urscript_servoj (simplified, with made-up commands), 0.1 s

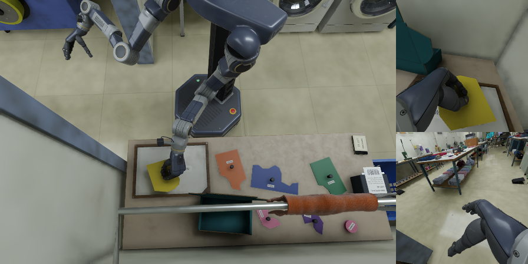R joints 6 62 85 89 -6 -99 -32, 499 -463 101, 44 55 -71, 78 -62 0, 96, tips 15 -12 123, 21 106 124, 4 106 125, -13 107 122, -28 104 102. L joints -34 26 48 99 -29 -63 64, 595 284 77, 62 -22 -75, -34 -94 0, 4, tips 15 -32 124, 16 -58 126, 7 -44 65, -10 -42 58, -22 -41 52. Torso joints 472. Base. Camera 593 498 1133, -22 -22 -95, -71 70 0
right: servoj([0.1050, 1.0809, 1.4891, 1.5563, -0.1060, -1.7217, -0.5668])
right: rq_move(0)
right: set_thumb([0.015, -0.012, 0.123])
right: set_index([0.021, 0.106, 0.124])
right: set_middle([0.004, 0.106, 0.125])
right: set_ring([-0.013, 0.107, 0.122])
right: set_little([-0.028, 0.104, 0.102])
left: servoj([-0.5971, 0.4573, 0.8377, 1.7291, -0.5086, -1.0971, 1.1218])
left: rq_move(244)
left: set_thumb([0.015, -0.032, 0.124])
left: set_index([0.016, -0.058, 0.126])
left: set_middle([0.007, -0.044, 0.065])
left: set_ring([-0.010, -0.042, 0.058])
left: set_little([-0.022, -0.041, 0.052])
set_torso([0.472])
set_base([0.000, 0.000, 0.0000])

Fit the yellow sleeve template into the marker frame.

left: servoj([-0.6594, 0.4892, 0.8436, 1.6941, -0.7284, -1.1294, 1.3456])
left: rq_move(255)
left: set_thumb([0.016, -0.039, 0.123])
left: set_index([0.017, -0.051, 0.123])
left: set_ring([-0.010, -0.041, 0.059])
left: set_little([-0.021, -0.041, 0.052])
set_base([0.000, 0.000, -0.0001])
